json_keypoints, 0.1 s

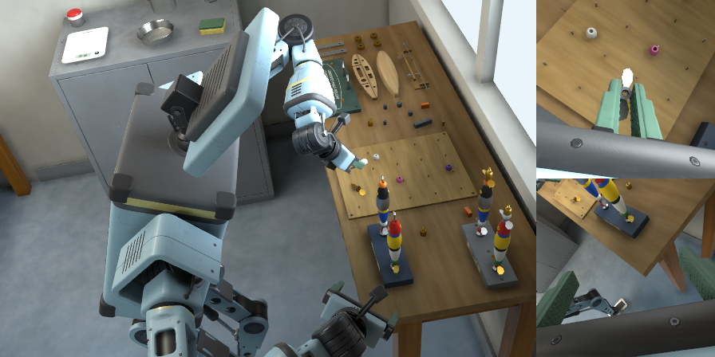R 419 -277 1070, 27 75 -60, 83 -50 -26, 110. L 442 231 970, 54 33 -78, 51 -86 -1, 12. Base. Camera 392 -972 2126, -12 71 -70, 99 1 -15
{"right": {"points": [386.5, -366.8, 1142.7, 364.9, -244.0, 1087.0, 472.4, -309.1, 1053.6]}, "left": {"points": [377.7, 191.7, 1063.3, 450.5, 217.4, 970.1, 434.1, 245.2, 970.5]}, "base": [0.0, 0.0, 0.000]}

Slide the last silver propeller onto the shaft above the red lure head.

{"right": {"points": [386.3, -366.4, 1143.2, 364.6, -243.7, 1087.5, 472.1, -308.8, 1054.1]}, "left": {"points": [372.3, 162.0, 1089.3, 447.9, 176.6, 996.1, 437.2, 204.2, 996.5]}, "base": [-0.1, 0.3, 0.000]}
